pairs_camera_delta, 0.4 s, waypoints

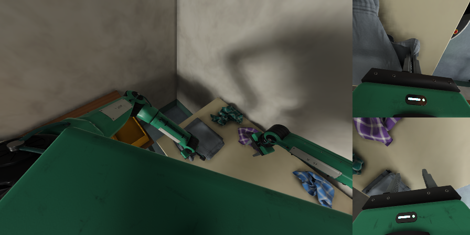R 445 187 706, 0 54 84, 27 81 -52, 60. L 85 258 832, 1 54 84, -78 53 -33, 4. Base. Head 17 57. Camera 897, 0 -54 -84

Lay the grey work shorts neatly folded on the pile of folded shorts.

R: position x=+0 y=+0 z=+0 | L: position x=-3 y=+2 z=-2 rotation rx=-0.1 ry=-0.5 rz=+0.3 grip=+29 | base forward=+0 left=+0 turn_left=+0.0 | head pan=+0.1 tilt=+0.0
